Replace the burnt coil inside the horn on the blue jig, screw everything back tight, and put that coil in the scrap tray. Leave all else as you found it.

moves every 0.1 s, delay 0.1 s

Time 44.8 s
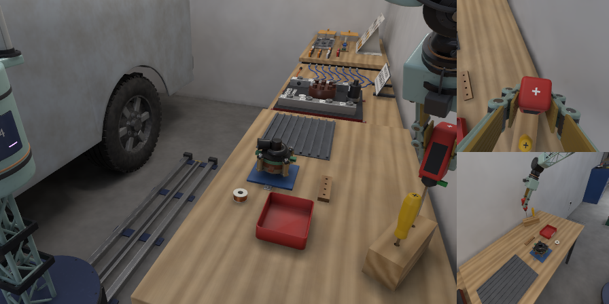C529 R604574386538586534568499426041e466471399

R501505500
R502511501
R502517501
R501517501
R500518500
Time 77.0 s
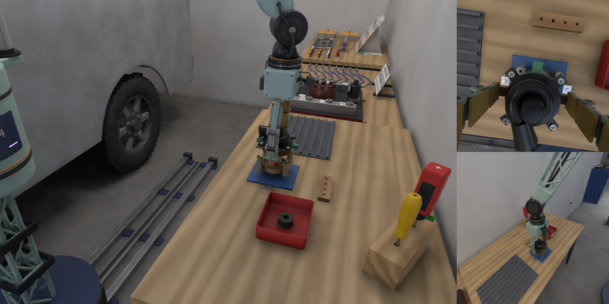C529 R538613465501600500466501406125e463436462

hold
R500499500
hold
R500500500
R500502500
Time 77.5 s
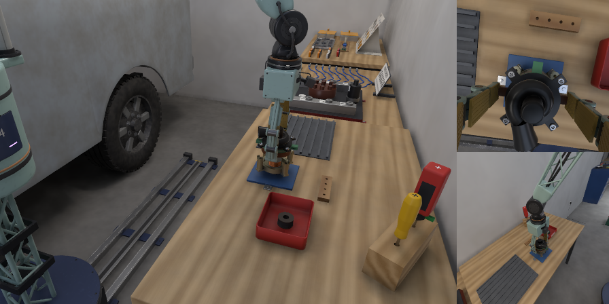C529 R538613464500600500466500406125e464436462

R500505500
R501508500
R500510500
R500511500
R500511500
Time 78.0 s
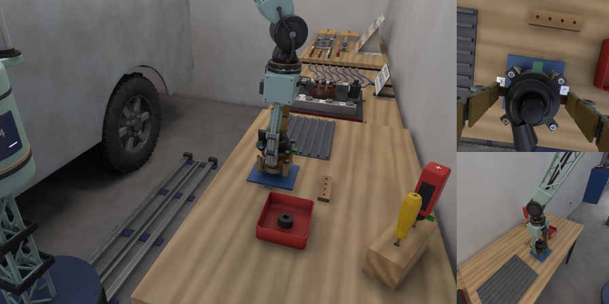C529 R538617464500600500466500406125e465440462

R500511500
R500511500
R500509500
R500507500
hold
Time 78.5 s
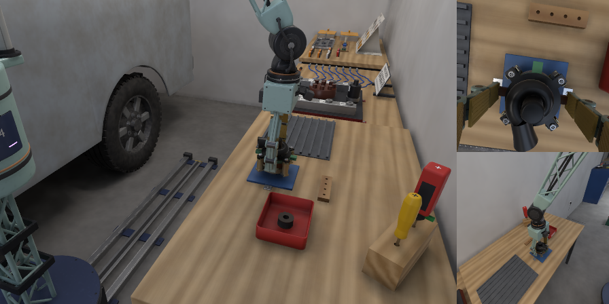C529 R538623464500600500466500406125e467444462

R500500500
hold
hold
R500501500500500500513
hold
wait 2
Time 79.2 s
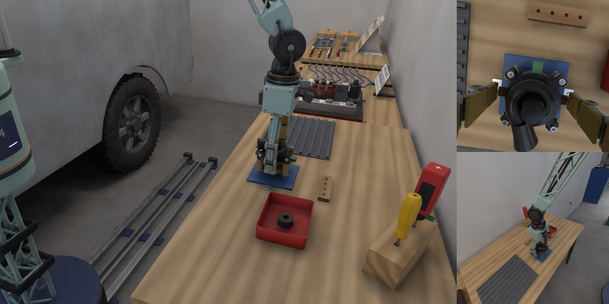C529 R538623464500600500466500406138e467444462

hold
hold
R500496500
R500490500
R500478500
R500465500
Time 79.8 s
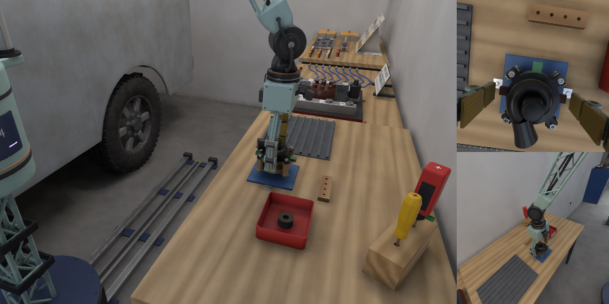C529 R538619464500600500466500406138e466441462

R500456500
R499454500
R500463499500500501460
R502475497500499501460
R507486490500497499460
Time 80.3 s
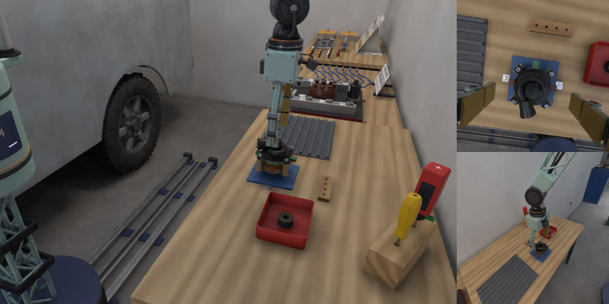C529 R538599464501600500467500406135e458427462

R514489480499493497460
R520486469499489495460
R526483461499486494462
R529482455498484492500
R530480455499483491500
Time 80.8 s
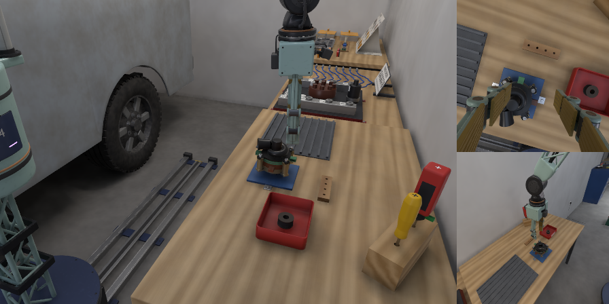C529 R549591447510600499487500401071e456424451

R530480456499484491500
R530481454500484491500
R531481455500484490500
R530480455501484490500
R530480455501484490500
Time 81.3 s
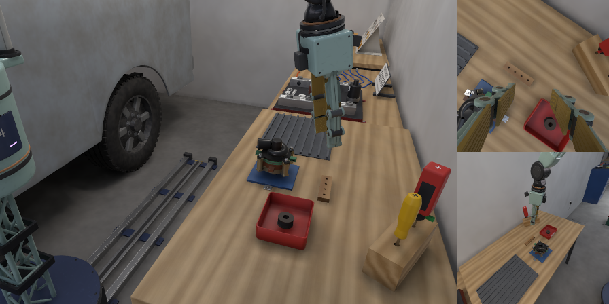C529 R565580424524597505517501402070e454424435

R530481455502484491500
R530482455503484491500
R530483455503483491500
R531484454504483490500
R531487455505483490500
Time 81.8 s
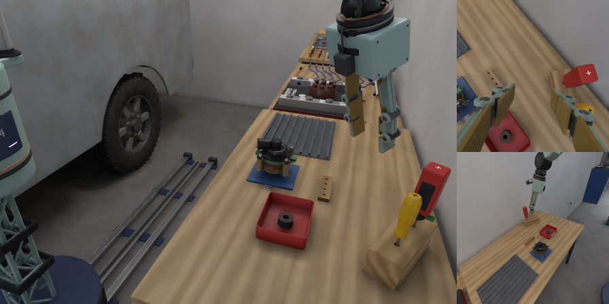C529 R580571400533592518547500412070e455433415

R531489456505484491500
R529491459505485492500
R524492467505488493500
R516496477504492494500
R509498489503496495500
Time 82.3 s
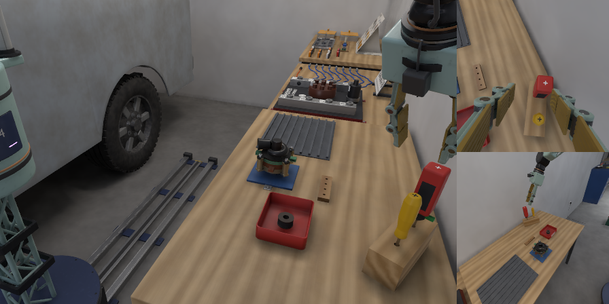C529 R593566380536587534567501426070e460455396

R504499497
hold
hold
hold
R503506499
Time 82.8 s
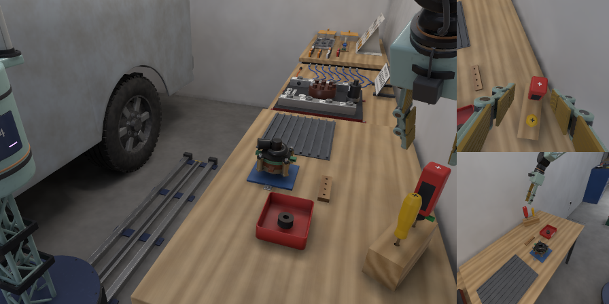C529 R594565379538586535568500427070e459456395

R507513498
R512527498
R514538500
R513547504
R512553507
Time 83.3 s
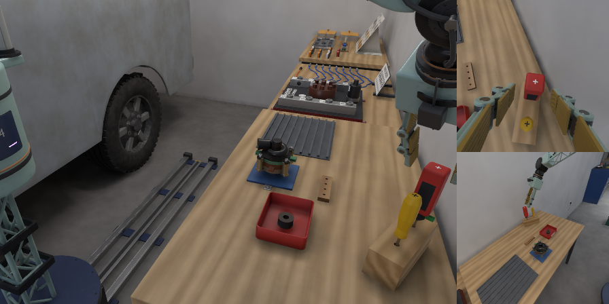C529 R599580379537586535568501427070e465472394

R510554509
R510554509
R509547508
R507537507
R502523507
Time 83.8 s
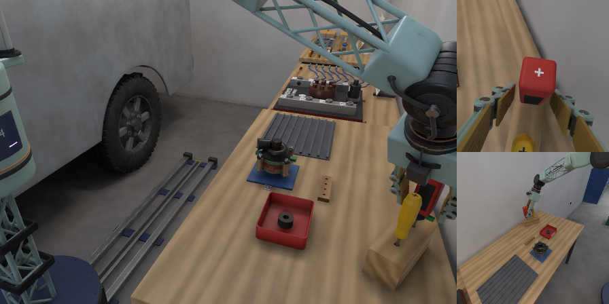C529 R604606383537586536568501427070e470493396

R496512508
R492503509
R492500508
R494500506
hold
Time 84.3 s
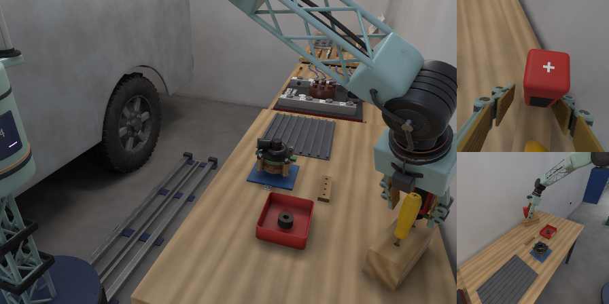C529 R601609387539585535568500427070e469486397

hold
hold
R503496497500500501492
R506488495
R508477496
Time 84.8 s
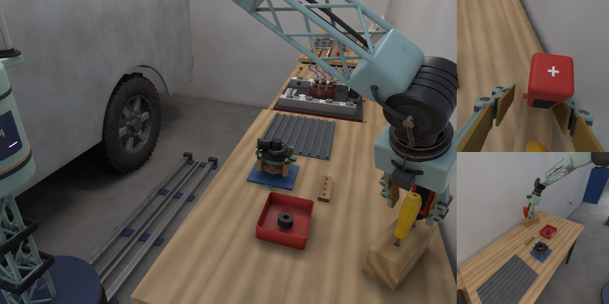C529 R602608387538586535568500426069e469487397

R509469499
R507471500
R505482500
R503493500
hold
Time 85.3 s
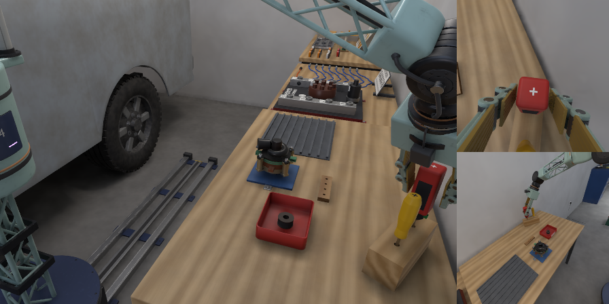C529 R605595386537586535568500426062e469486398

R500500500
R500500500500500499460
R500500500500500499460
R500500500500500500460
R500500500500500500460
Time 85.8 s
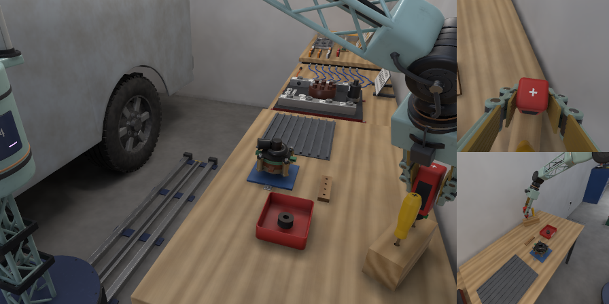C529 R605595386538586535568500427041e469485398

R500500500500500500490
R500500500500500500490
R500500500500500500490
hold
R500500500500500500500
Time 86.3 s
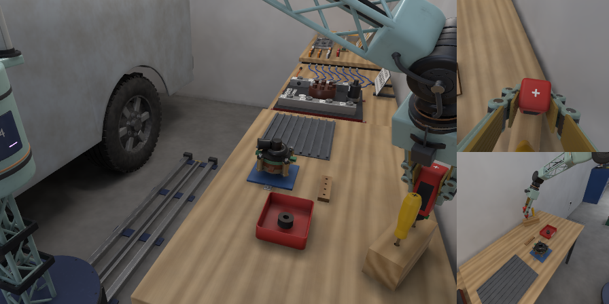C529 R605595386538585535568499427041e469484398

hold
hold
hold
hold
hold
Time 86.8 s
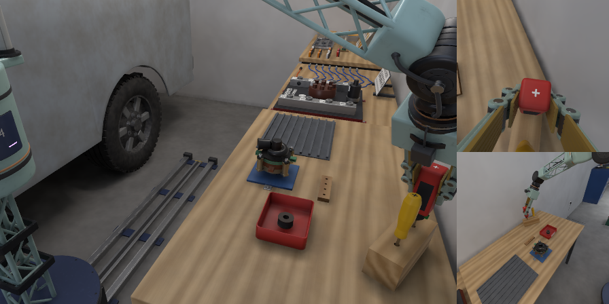C529 R605595386538586535568500427041e469485398

R500494500
R500485500
R499470500
R499458500
R497454502
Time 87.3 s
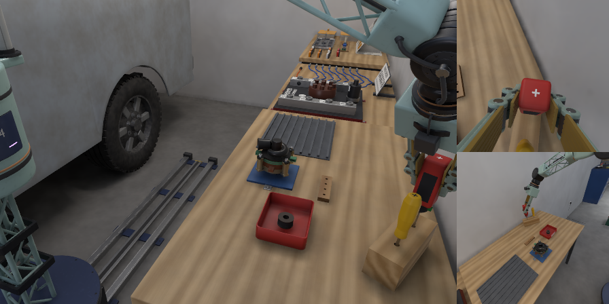C529 R605587386538585535568500426041e468481398

R494459506
R485471516
R476482526
R467489535
R462491539
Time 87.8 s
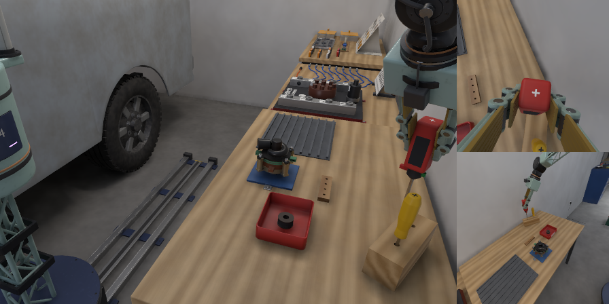C529 R596572396540585535567498426041e461451404

R461491542
R462492543
R462492542
R462492542
R462492542
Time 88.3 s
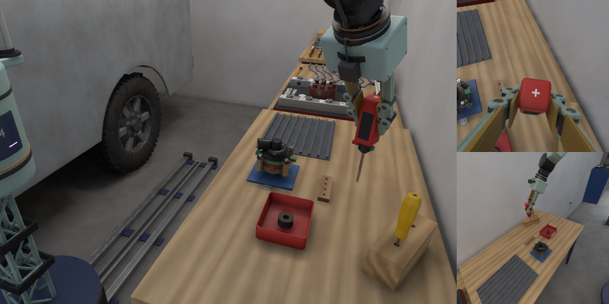C529 R576568418540585534567498426041e451426417

R463492542
R463492542
R463492542
R463492543
R464493541
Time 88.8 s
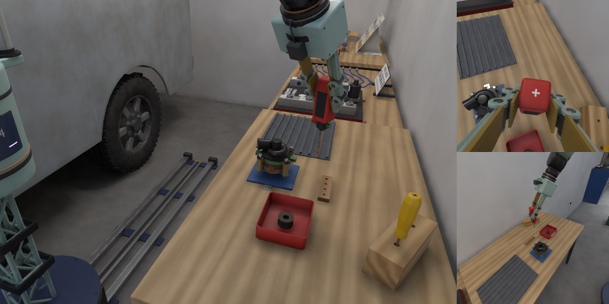C529 R557564439540585534567498426041e441408429

R468496536
R475502529500499502500
R485514519
R494523510
R499524503
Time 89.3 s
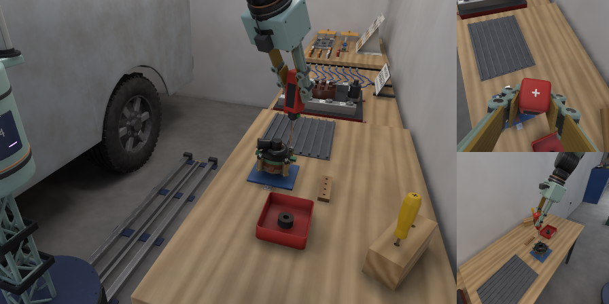C529 R545568453538586533567499426041e439404437

R500517500
R499507500
hold
R500500500
hold
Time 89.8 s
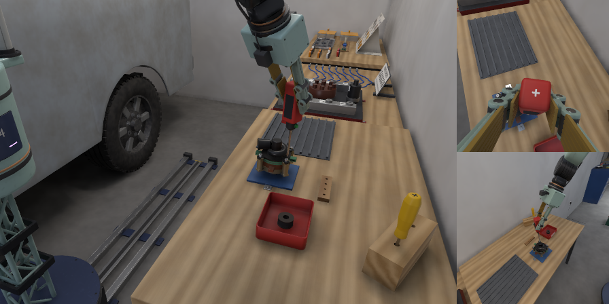C529 R545573453538586534568499426041e442407436

hold
R499504500
R498508500
R499511500
R499510500
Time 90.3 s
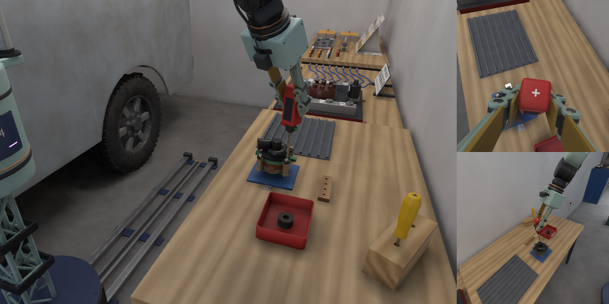C529 R545576453538586534568500426041e443409436

hold
hold
R500507500
hold
hold
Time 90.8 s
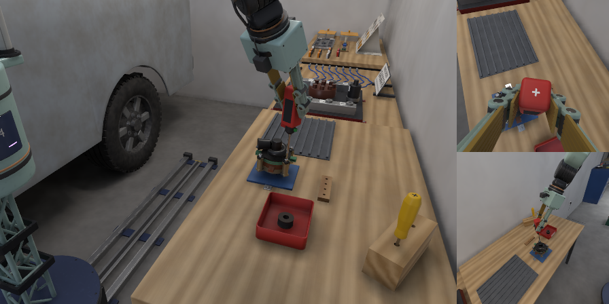C529 R545576453538586535568499426041e443409435

hold
hold
hold
hold
hold
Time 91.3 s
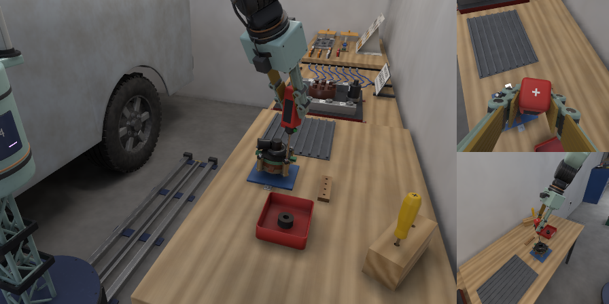C529 R545576453538586535568500426041e443409435

R499507500
hold
hold
R500507500
hold
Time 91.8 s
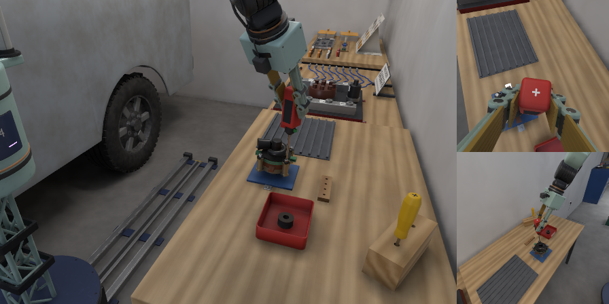C529 R545577453538586535568499426041e444409435

hold
R500507500
hold
hold
R499507500
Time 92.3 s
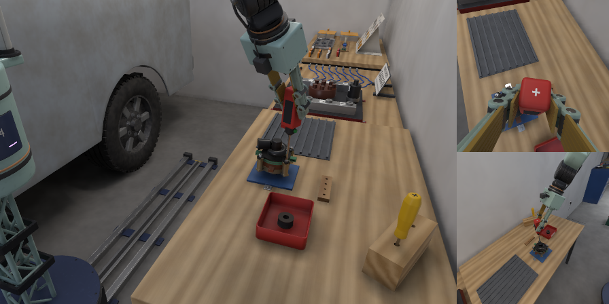C529 R545577453538586535568500426041e444410435

hold
hold
hold
R500507500
hold
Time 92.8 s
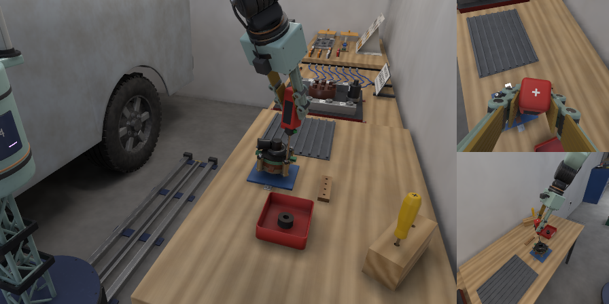C529 R545577453538586535568499426041e444410435

hold
hold
hold
hold
hold
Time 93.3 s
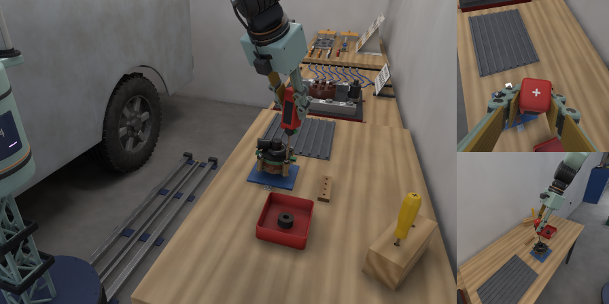C529 R545577453538586535569499428041e444410435

hold
hold
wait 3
R500503500500501500500
R499499499
R500493500
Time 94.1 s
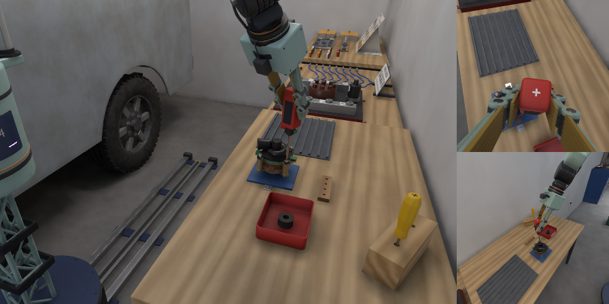C529 R545577453538586535569499427041e444410435

R500485500499500500500
R499471500
R497461501
R494471509
R491484520
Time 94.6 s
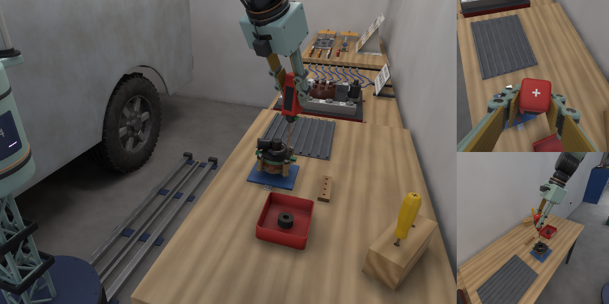C529 R544565454538586534569498427041e437402437

R485491533501501500500
R480496542
R479501543
R481505538
R487513526
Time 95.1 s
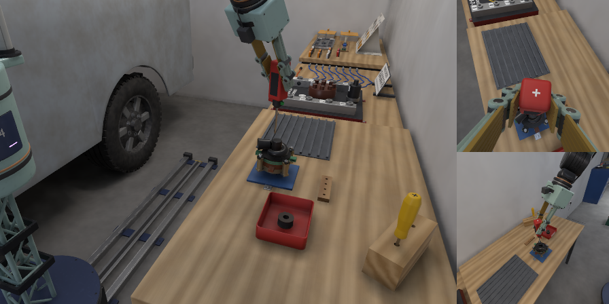C529 R535564474539586533567498426041e433396450

R493524514
R497529505
R499526500
R500518499
R499512499
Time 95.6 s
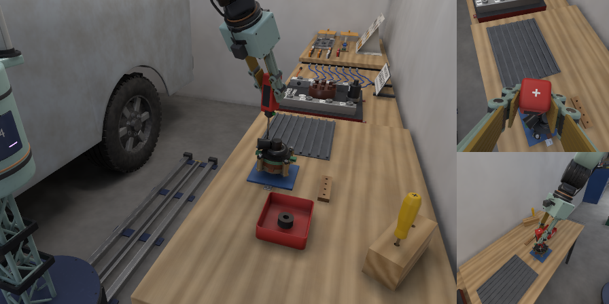C529 R533576477539585535568499427041e439403451

R498508500
hold
hold
hold
hold
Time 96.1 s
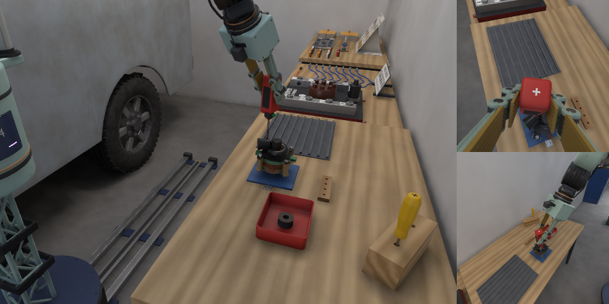C529 R533576477540585535568499427041e440403451

hold
hold
hold
hold
hold
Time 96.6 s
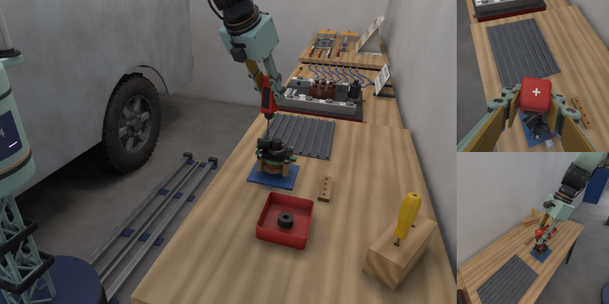C529 R533576477539585535568499427041e440403451

R499507500
hold
R500507500
R500507500
hold
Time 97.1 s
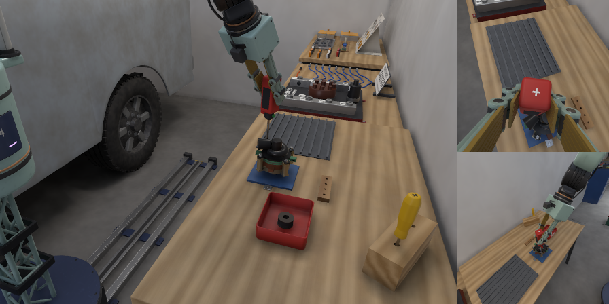C529 R533577477539585535568499427041e440403451

R499508500
hold
hold
hold
R499508500
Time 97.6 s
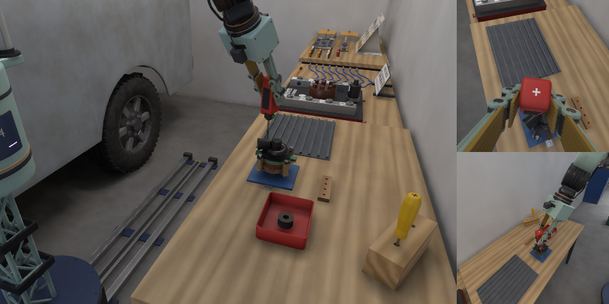C529 R533577477539585535568499427041e440404451

hold
hold
hold
hold
hold
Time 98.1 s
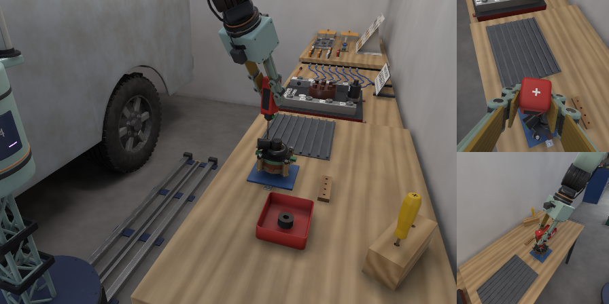C529 R533578477539585535568499427041e440404451

R500507499
hold
hold
hold
hold
